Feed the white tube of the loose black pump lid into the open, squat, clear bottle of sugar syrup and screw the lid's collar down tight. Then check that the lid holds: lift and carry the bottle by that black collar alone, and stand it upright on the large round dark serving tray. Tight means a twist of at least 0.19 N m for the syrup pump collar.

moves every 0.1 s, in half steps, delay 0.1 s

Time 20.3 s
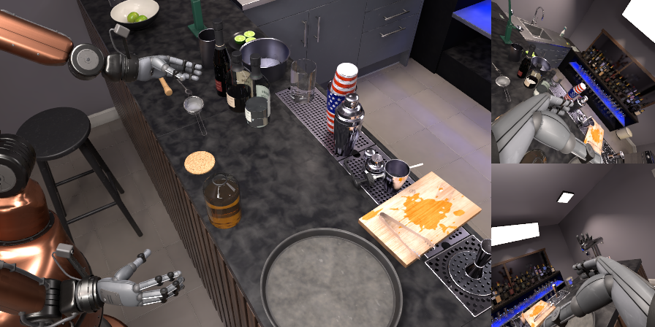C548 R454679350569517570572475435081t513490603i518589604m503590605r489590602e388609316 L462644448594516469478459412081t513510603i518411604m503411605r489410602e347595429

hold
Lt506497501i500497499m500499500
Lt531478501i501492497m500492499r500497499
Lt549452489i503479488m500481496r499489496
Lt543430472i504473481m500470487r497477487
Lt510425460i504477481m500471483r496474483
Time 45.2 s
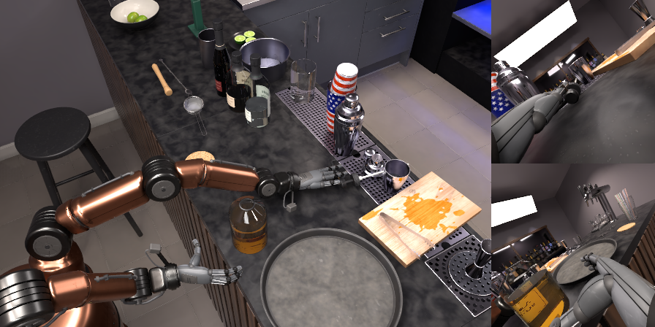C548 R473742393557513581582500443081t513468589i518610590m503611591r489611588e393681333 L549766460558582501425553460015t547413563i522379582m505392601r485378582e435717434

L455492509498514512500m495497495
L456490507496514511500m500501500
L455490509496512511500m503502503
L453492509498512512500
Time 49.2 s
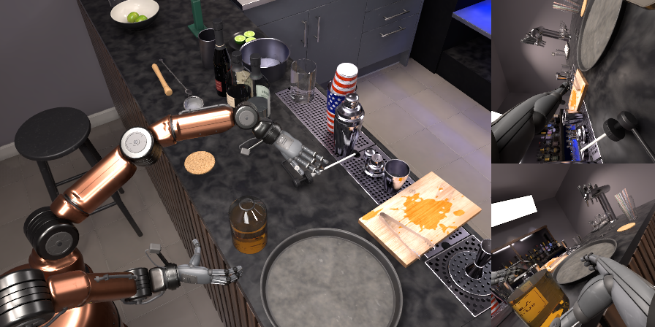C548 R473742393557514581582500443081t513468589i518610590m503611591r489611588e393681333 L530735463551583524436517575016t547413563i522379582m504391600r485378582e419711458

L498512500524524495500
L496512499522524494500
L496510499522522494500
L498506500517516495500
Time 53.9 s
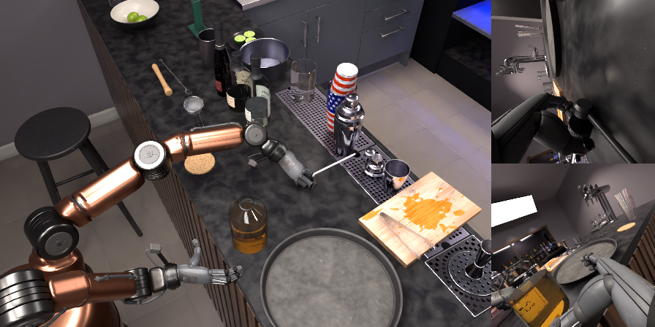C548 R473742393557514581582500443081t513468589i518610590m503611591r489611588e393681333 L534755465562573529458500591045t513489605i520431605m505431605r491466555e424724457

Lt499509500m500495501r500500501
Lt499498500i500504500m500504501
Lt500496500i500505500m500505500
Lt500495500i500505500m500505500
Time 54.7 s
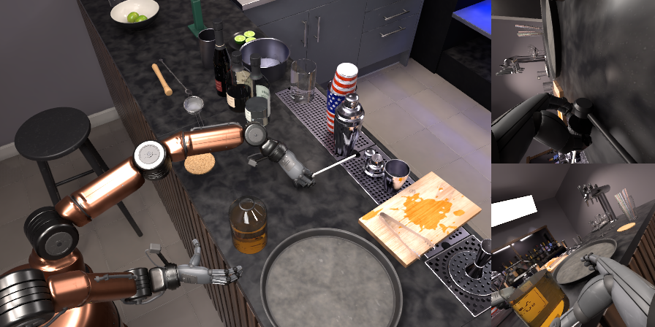C548 R473742393557514581582500443081t513468589i518610590m503611591r489611588e393681333 L534755465562573529458500591037t512487605i520438606m505438606r491466556e424724457

Lt502478495i499507498m500507497
Lt502476494i499510498m500510497r500500497
hold
Lt502477494i499512498m499512497r500500498
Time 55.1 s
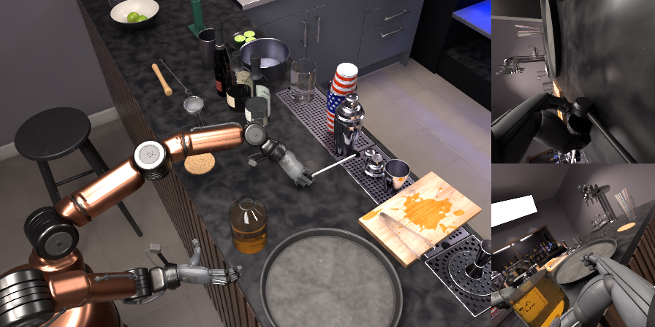C548 R473742393557514581582500443081t513468589i518610590m503611591r489611588e393681333 L534755465562573529458500591034t513483604i520437605m506437605r491466553e424724457

Lr500500498
Lr500500498
hold
Lr500500498
L500494500
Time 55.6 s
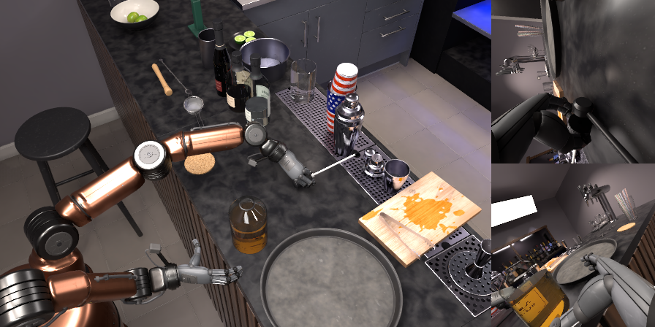C548 R473742393557514581582500443081t513468589i518610590m503611591r489611588e393681333 L534755465562573529458500591033t513484604i520438605m505438605r491466551e424724457

Re505496503 L500490500e500496502
L498486500t501477494r500499498e499490504
R500500500e509494504 L498484502e500486502
Re511494504 L500482500e500484500
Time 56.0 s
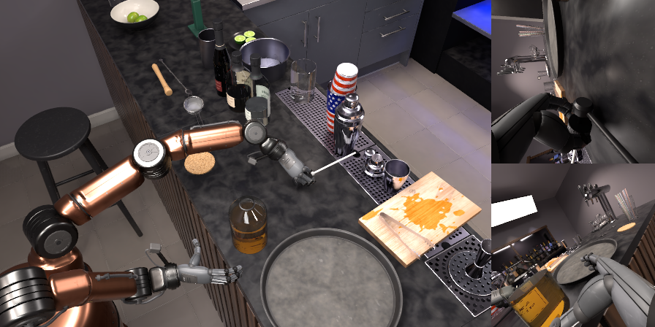C548 R473742393557514581582500443081t513468589i518610590m503611591r489611588e394680334 L534753465562573529458500591033t513484604i520438605m505438605r491465548e424723457

Re513492505 L500478498e500478500
Re513492507 L498476500r500499499e500474500
Re515492507 L498472500e500472500
R498502500e517490507 L500468500e500470500
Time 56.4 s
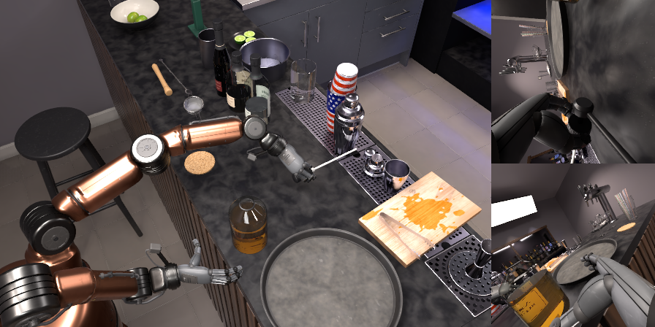C548 R473742393557513581582500443081t513468589i518610590m503611591r489611588e396679335 L534748465562573529458500591033t512484604i520438605m505438605r491464547e424718457

Re517490507 L500466500e500468498
Re516490509 L500464500e500466500
Re518488510 L498462500e500464500
Re518488510 L498460500e500462500
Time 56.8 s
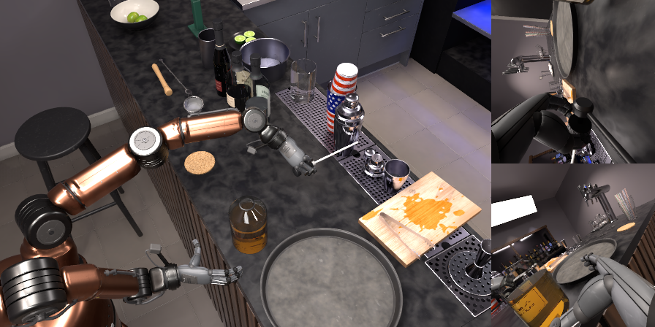C548 R473742393557513581582500443081t513468589i518610590m503611591r489611588e400676337 L534740465562573529458500591033t512484604i520438605m505438605r491464547e424711457

Re518490510 L500460500e500462498
Re519490508 L500458500e500460498
Re519492508 L498456500e500458500
Re516492509 L498454500e500458500
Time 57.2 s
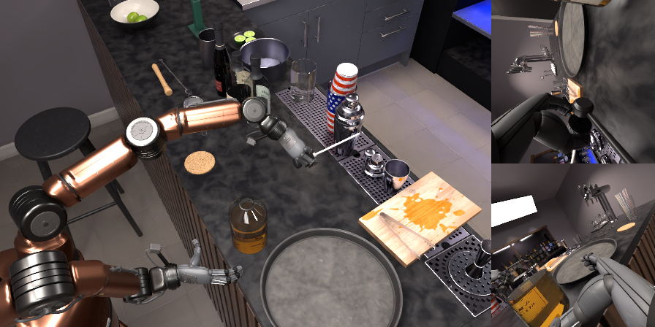C548 R473742393557513581582500443081t513468589i518610590m503611591r489611588e404674339 L534731465562573529458500591033t512484604i520438605m505438605r491464547e424702457

Re516492509 L500454500e500458498
Re516492509 L500454500e502456498
Re514492509 L500454500e500456498
Re514494509 L498456500e500458500
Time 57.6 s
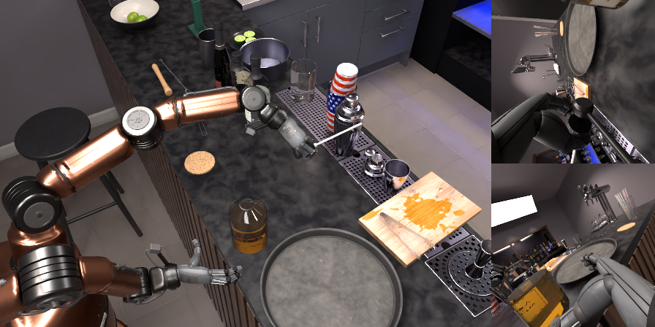C548 R473742393557513581582500443081t513468589i518610590m503611591r489611588e408672341 L534721465562573529458500591033t512484604i520438605m505438605r491464547e424693457

Re513494509 L498458500e500460500
Re511494508 L498458500e500460500
Re511496506 L500462500e500462500
Re511496506 L500460500e500462500
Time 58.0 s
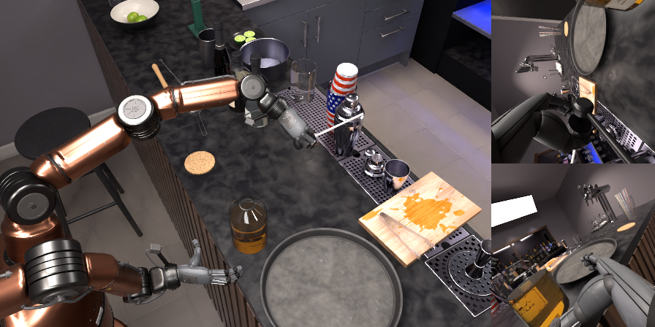C548 R473742393557513581582500443081t513468589i518610590m503611591r489611588e410670342 L534712465562573529458500591033t512484604i520438605m505438605r491464547e424684457

Re509494508 L500458500e500460500
Re509496508 L498460500e500458500
Re507496506 L498462500e500460500
Re507496506 L498462500e500464500
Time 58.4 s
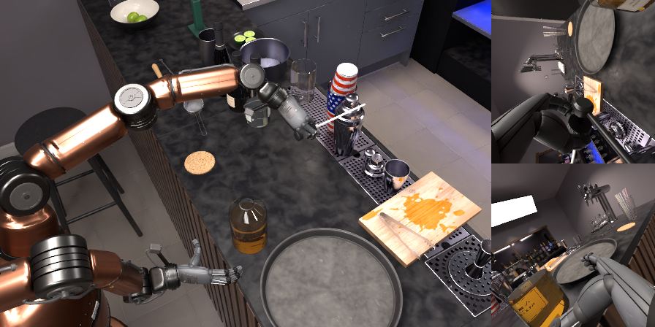C548 R473742393557513581582500443081t513468589i518610590m503611591r489611588e413669344 L534703465562573529458500591033t512484604i520438605m505438605r491464547e424675457

Re505496505 L500464498e500466500
Re505496507 L500468500e500466502
R500498500e505496507 L500470500e499466504
Re503498505 L498474500e500470502
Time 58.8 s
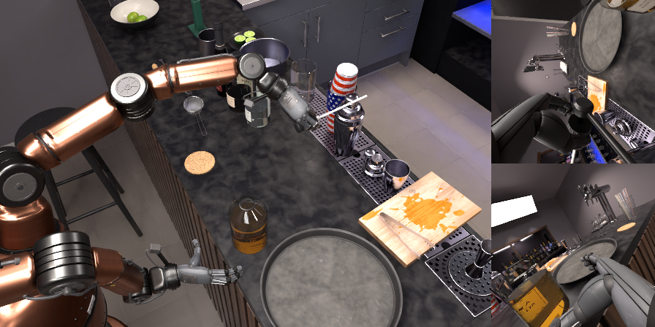C548 R473742393557513581582500443081t513468589i518610590m503611591r489611588e414669345 L534696465562573529458500591033t512484604i520438605m505438605r491464547e424667457

Re502498502 L498476500e500476500
Re502498502 L498478498e502480500
Re502496502 L500480498e500482500
R498498500 L500486500e498490500
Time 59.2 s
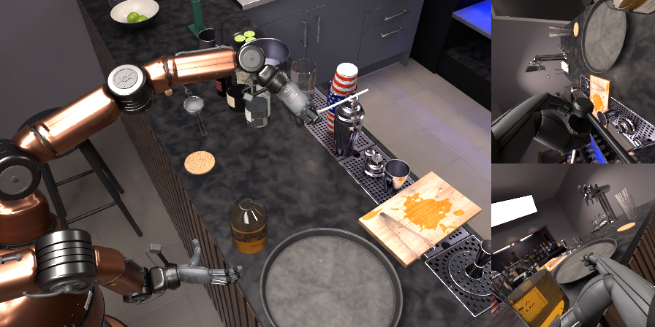C548 R473742393557514581582500443081t513468589i518610590m503611591r489611588e414668346 L534691465562573529458500591033t512484604i520438605m505438605r491464547e424661457

L500488502e500490498
L498492500
hold
hold
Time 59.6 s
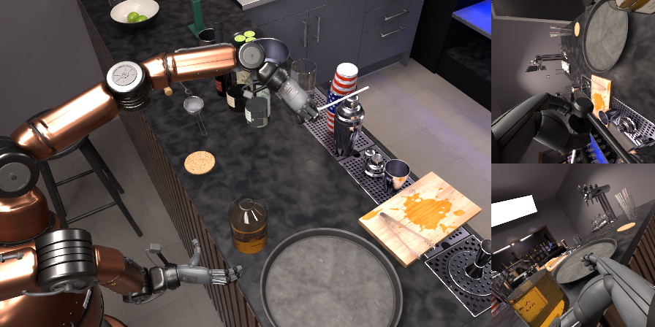C548 R473742393557513581582500443081t513468589i518610590m503611591r489611588e414668346 L534689465562573529458500591033t512484604i520438605m505438605r491464547e424659457

hold
L493488493489490496500
L485480485477478491500
L479478482473474491500
L478478479474476489500
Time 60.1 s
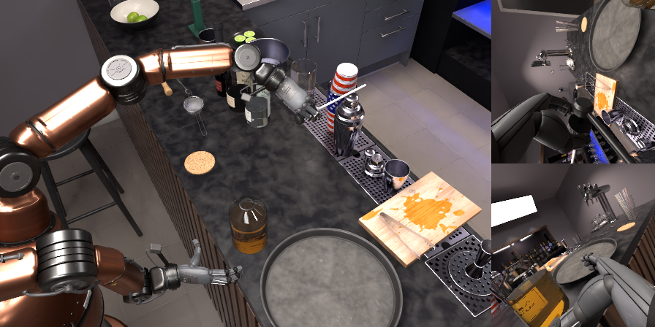C548 R473742393557513581582500443081t513468589i518610590m503611591r489611588e414668346 L533687463562573528451509587033t512484604i520438605m505438605r491464547e419656462

L480478478474476489500
L482480478473476491500
L482480480473476491500
L482480480474476489500
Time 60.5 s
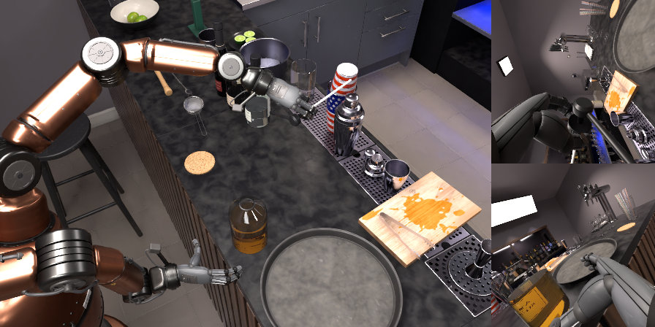C548 R473742393557513581582500443081t513468589i518610590m503611591r489611588e414668346 L529683458563574524437530572033t512484604i520438605m505438605r491464547e409647468

L482480480476476489500
L482480478476476489500
L482478476473476491500
L482480478473474491500
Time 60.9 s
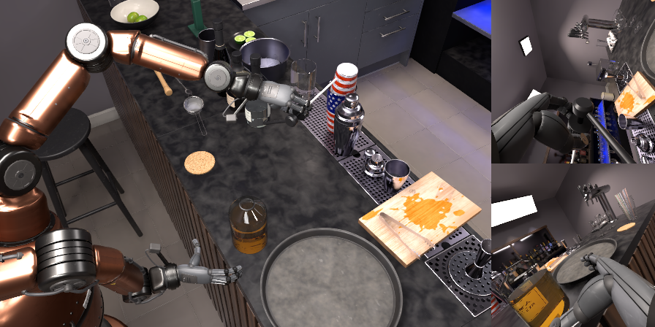C548 R473742393557513581582500443081t513468589i518610590m503611591r489611588e414668346 L524679454565573521429548552033t512484604i520438605m505438605r491464547e405637466

L480480480476474489500
L480480478476476489500
L482482480475476491500
R500498500 L482482480475476491500
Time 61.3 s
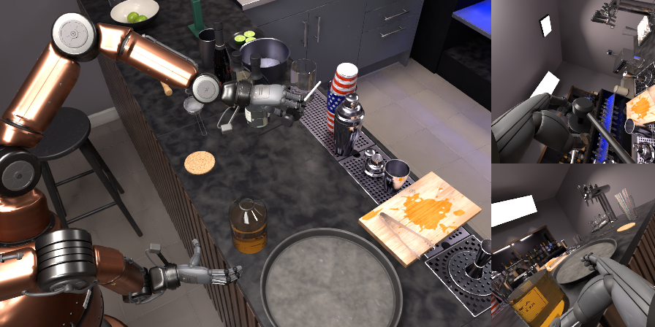C548 R473742393557513581582500443081t513468589i518610590m503611591r489611588e414668346 L520675449567572519426562527033t512484604i520438605m505438605r491464547e402627460

L480482478473476491500
L480480478473474491500
L480480478476474489500
L482482478476476489500
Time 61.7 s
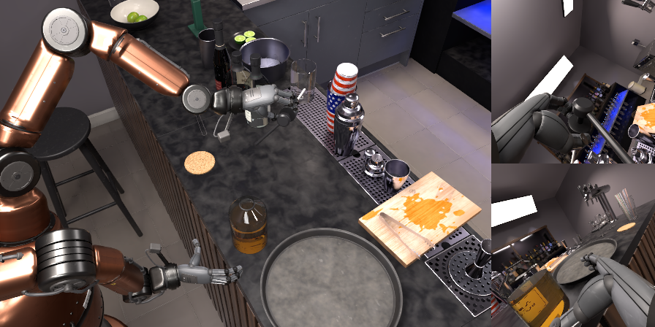C548 R473742393557513581582500443081t513468589i518610590m503611591r489611588e414668346 L516671444569571517428570499033t512484604i520438605m505438605r491464547e401621456

L482482478473476491500
L480482478473476491500
L480484476475476491500
L480488478475476491500e509500494
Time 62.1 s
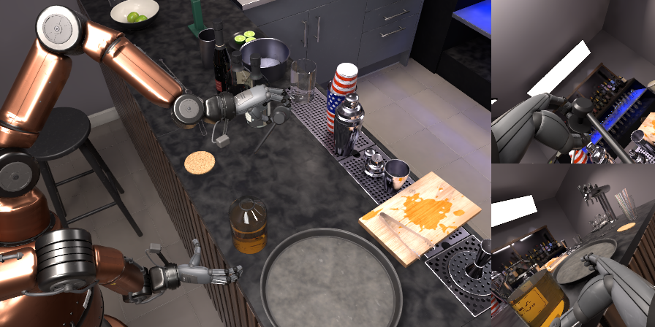C548 R473742393557513581582500443081t513468589i518610590m503611591r489611588e414668346 L512668440571568517437572472033t512484604i520438605m505438605r491464547e401618452

L480494478474476489500
L482498478474474489500
L482498478475476491500
L480500476475476491500
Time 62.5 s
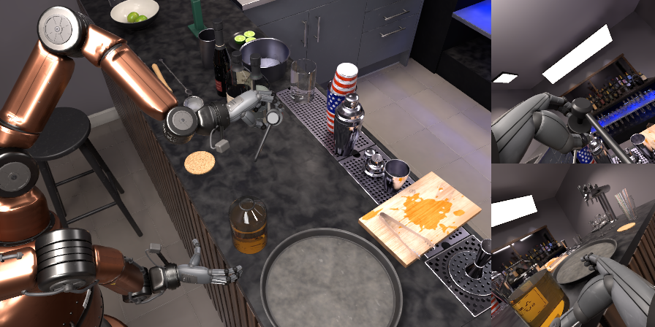C548 R473742393557513581582500443081t513468589i518610590m503611591r489611588e414668346 L508666435574566517451569447033t512484604i520438605m505438605r491464547e404619451

L480500476473476491500
L480500478473474491500
L482500478475474491500
L482500478475476491500i498512497m501511497
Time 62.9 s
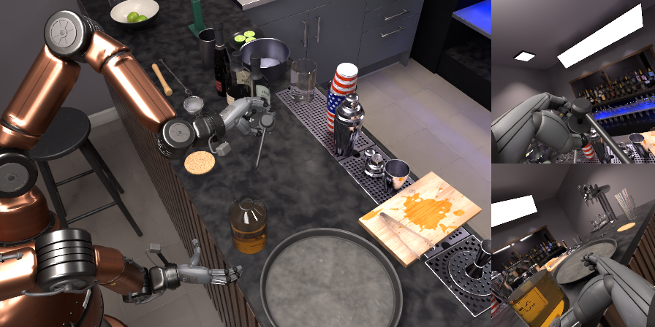C548 R473742393557513581582500443081t513468589i518610590m503611591r489611588e414668346 L503666430575563518468559426033t512484604i520438605m505438605r491464547e408620448

L480500478474476489500
L480500478474476489500e524518493
L480500476475476491500
L480500478475474491500
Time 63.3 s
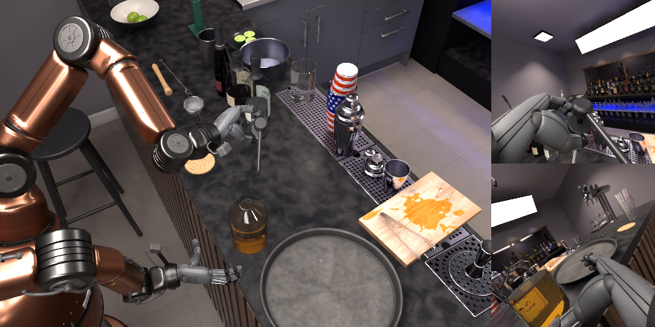C548 R473742393557513581582500443081t513468589i518610590m503611591r489611588e414668346 L499666425577561519487545411033t512484604i519438605m506438605r491464547e413623446

L482500478475474491500
L482500476473476491500e511496474
L480498476473476491500e505482464
L478498477476476489500e501478464
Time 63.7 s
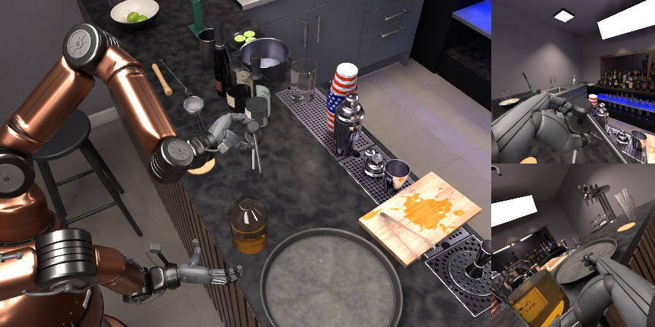C548 R473742393557513581582500443081t513468589i518610590m503611591r489611588e414668346 L496666420578559522507526404033t512484604i519438605m506438605r491464547e417624442

L480498478476476489500e502482468
L484498480477476491500e502488472
L487498485483482494500e500490480
L492500490489490496500t504477494e498492487
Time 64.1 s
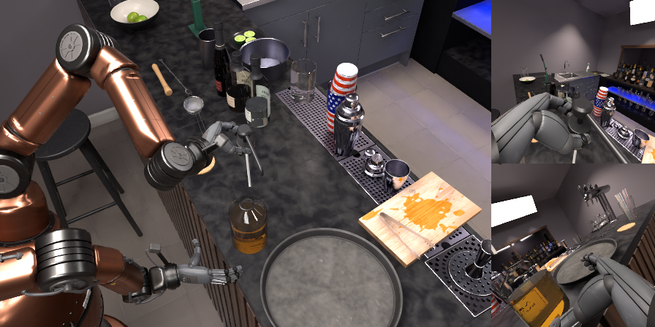C548 R473742393557513581582500443081t513468589i518610590m503611591r489611588e414668346 L491666416578557525526506404033t512484604i519438605m506438605r491464547e417621435

L495498495
L498500500498498500500
hold
hold
